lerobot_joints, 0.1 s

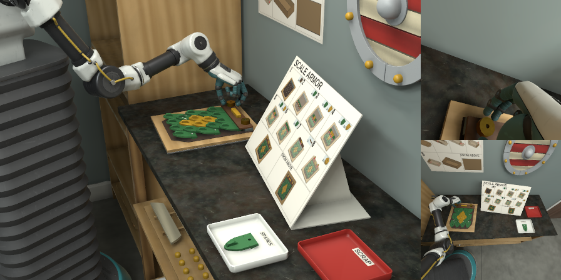R joints 22 12 77 -16 -73 49, 537 -396 51, 1 1 -100, 65 -76 0, 31, tips 15 24 124, 24 69 125, 6 70 126, -10 40 65, -21 40 59. Torso joints 456. Base. Camera -688 -1567 748, 62 65 -44, 71 -71 -4
{"j1.pos": 21.8, "j2.pos": 12.0, "j3.pos": 77.3, "j4.pos": -15.5, "j5.pos": -73.2, "j6.pos": 48.7, "grip.pos": 32, "thumb_x.pos": 14.6, "thumb_y.pos": 23.6, "thumb_z.pos": 124.0, "index_x.pos": 23.8, "index_y.pos": 69.3, "index_z.pos": 125.4, "middle_x.pos": 6.1, "middle_y.pos": 70.2, "middle_z.pos": 125.7, "ring_x.pos": -10.0, "ring_y.pos": 40.5, "ring_z.pos": 64.8, "little_x.pos": -21.4, "little_y.pos": 39.7, "little_z.pos": 58.8, "t1.pos": 456.1, "forward.pos": 0.0, "left.pos": 0.0, "turn_left.pos": 0.0}

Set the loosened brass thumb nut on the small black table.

{"j1.pos": 30.0, "j2.pos": 7.4, "j3.pos": 63.8, "j4.pos": -29.2, "j5.pos": -83.5, "j6.pos": 74.9, "grip.pos": 33, "thumb_x.pos": 14.6, "thumb_y.pos": 24.3, "thumb_z.pos": 124.0, "index_x.pos": 23.6, "index_y.pos": 69.0, "index_z.pos": 125.4, "middle_x.pos": 6.1, "middle_y.pos": 70.3, "middle_z.pos": 125.7, "ring_x.pos": -10.0, "ring_y.pos": 40.4, "ring_z.pos": 65.5, "little_x.pos": -21.4, "little_y.pos": 39.6, "little_z.pos": 58.6, "t1.pos": 456.1, "forward.pos": -0.1, "left.pos": -0.1, "turn_left.pos": 0.0}
